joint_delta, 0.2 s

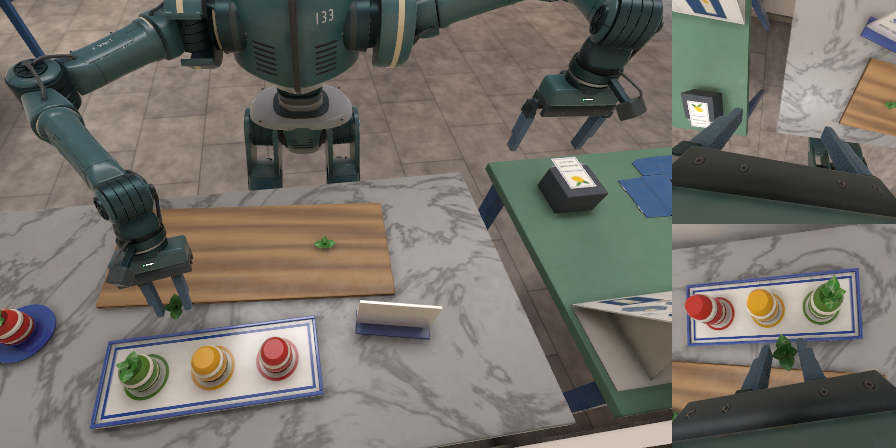R joints 91 45 -95 87 -102 64 32, 604 -225 979, 41 11 -91, 24 -97 -1, 35. L joints -18 114 29 94 114 -97 15, 400 448 1149, 0 0 -100, 0 -100 0, 110. Torso joints 413. Base. Camera 870 27 1585, -57 6 -82, 6 100 3

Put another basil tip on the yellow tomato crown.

R499419499399500498512499 L499499499502499502501500 T501 B500500500
